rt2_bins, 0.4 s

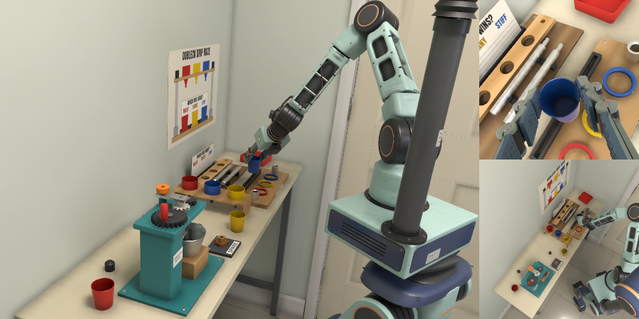R 615 -35 114, 69 -15 -71, -21 -98 0, 46. Camera -479 879 621, 74 -57 -34, -59 -81 7

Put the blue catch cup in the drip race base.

0 137 62 112 127 129 91 173
